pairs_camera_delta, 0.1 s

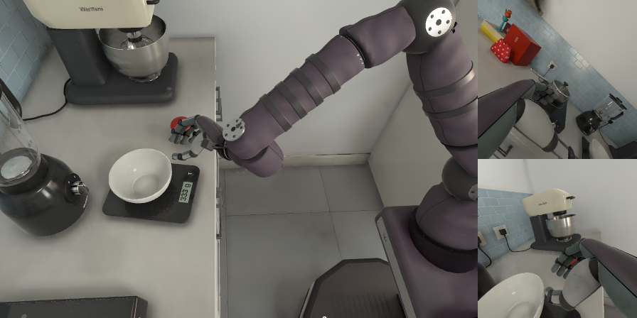R -155 -29 767, -78 36 51, -15 -90 41, 30, tips 15 20 139, 21 65 140, 4 65 140, -12 65 136, -27 68 121. L 34 286 376, -59 -52 62, 80 -50 34, 114, tips 15 24 137, 21 -109 141, 4 -109 141, -13 -110 136, -28 -111 118. Camera 712, 1 -59 -81

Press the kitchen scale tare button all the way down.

R: position x=+16 y=+14 z=+1 rotation rx=+10.8 ry=-0.6 rz=-1.3 grip=+1 thumb thumb_x=+0 thumb_y=+0 thumb_z=+0 index index_x=+0 index_y=-1 index_z=+0 ring ring_x=+0 ring_y=+0 ring_z=+0 little little_x=+0 little_y=+0 little_z=+0 | L: position x=+0 y=+0 z=+0 rotation rx=+0.0 ry=+0.0 rz=+0.0
